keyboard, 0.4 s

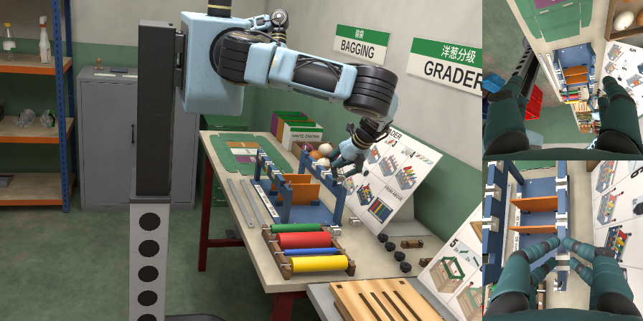R 347 460 1228, -21 85 48, 97 11 22, 1, tips 19 -11 128, 19 6 127, -19 16 130, -19 -16 130. L 149 260 1579, 0 92 -39, 100 0 -1, 112, tips 19 66 131, 19 -66 131, -19 -66 131, -19 66 131. Base. Camera 620, 3 35 94, 100 -10 0

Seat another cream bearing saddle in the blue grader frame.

R> z9 thumb 0 -10 4 index 0 14 6 middle 0 13 6 ring 0 -14 6
